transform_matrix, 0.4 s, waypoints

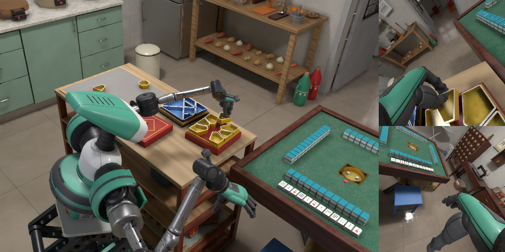R 393 -458 259, 1 1 -100, 94 -33 0, 96, tips 15 -12 123, 21 106 124, 4 106 125, -13 107 122, -28 104 102. L 787 227 99, 1 -2 -100, -87 -50 0, 0, tips 15 -39 124, 24 -52 126, 7 -53 125, -10 -43 56, -22 -42 51. Base. Camera -144 -1143 1194, 38 72 -58, 90 -43 6
right matrix: 0.328 0.945 0.008 0.393 0.944 -0.328 0.010 -0.458 0.012 0.004 -1.000 0.259; gripper: 0.096; thumb: 0.015 -0.012 0.123; index: 0.021 0.106 0.124; middle: 0.004 0.106 0.125; ring: -0.013 0.107 0.122; little: -0.028 0.104 0.102
left matrix: 0.501 -0.865 0.012 0.787 -0.865 -0.501 -0.018 0.227 0.022 -0.001 -1.000 0.099; gripper: 0.000; thumb: 0.015 -0.039 0.124; index: 0.024 -0.052 0.126; middle: 0.007 -0.053 0.125; ring: -0.010 -0.043 0.056; little: -0.022 -0.042 0.051
base: 0.000 0.000 0.000

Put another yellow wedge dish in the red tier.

right matrix: 0.328 0.945 0.008 0.393 0.944 -0.328 0.010 -0.458 0.012 0.005 -1.000 0.259
left matrix: 0.501 -0.865 0.007 0.781 -0.865 -0.501 -0.025 0.225 0.025 0.006 -1.000 0.083; thumb: 0.017 -0.055 0.119; index: 0.022 -0.044 0.123; middle: 0.006 -0.047 0.122; ring: -0.011 -0.043 0.056; little: -0.021 -0.041 0.051
